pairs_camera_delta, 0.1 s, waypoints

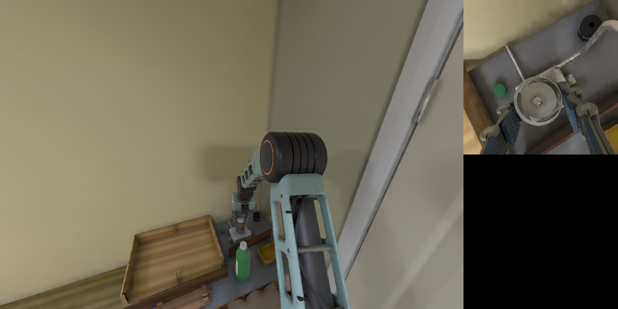R 47 322 798, -4 75 67, 99 -4 11, 49. Base. Camera 740, 0 -92 -38

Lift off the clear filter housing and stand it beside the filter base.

position x=+0 y=-6 z=-2 rotation rx=-0.1 ry=-0.2 rz=-0.2 grip=-9 | base forward=+1 left=+0 turn_left=+0.0
